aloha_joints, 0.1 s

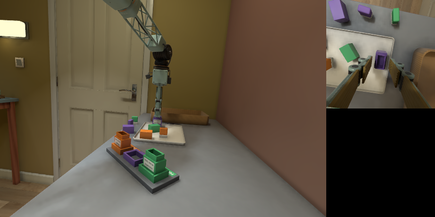R joints -15 63 51 0 66 -119, 1042 273 92, 0 0 -100, 72 69 0, 51. Torso joints 143. Base. Camera 441 -385 252, 69 71 -15, 72 -69 8
[-0.263, 1.106, 0.888, 0.000, 1.149, -2.075, 0.29, 0.143, 0.000, 0.000, 0.000]

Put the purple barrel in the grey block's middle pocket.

[-0.263, 1.120, 0.901, 0.000, 1.121, -2.076, 0.29, 0.143, 0.000, 0.000, 0.000]
